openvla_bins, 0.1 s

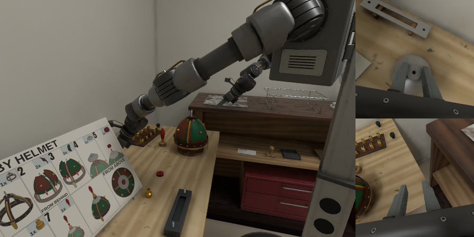R 243 -77 1261, -62 56 55, 49 -28 83, 29. L -306 161 969, -63 74 25, -1 -33 94, 27. Base. Camera 524, 1 -94 -33

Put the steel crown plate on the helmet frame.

128 128 128 128 128 128 66 128 121 126 128 128 128 34 128 128 128
